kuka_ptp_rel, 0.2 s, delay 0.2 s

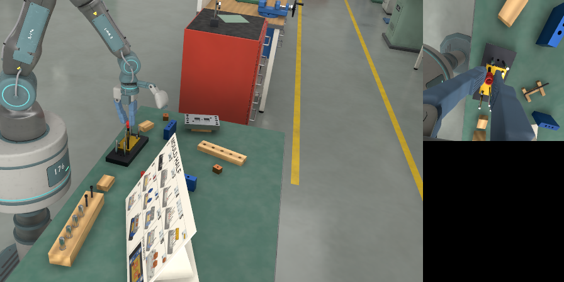R joints -31 16 133 -2 31 125, 361 198 104, 3 0 -100, 100 -4 3, 15. Torso joints 195. Base. Camera 906 -1093 924, -14 83 -53, 97 23 11

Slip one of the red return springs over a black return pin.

PTP_REL {A1 -0.04, A2 0.80, A3 0.11, A4 -0.06, A5 -0.91, A6 0.11}
GRIP(0.0)
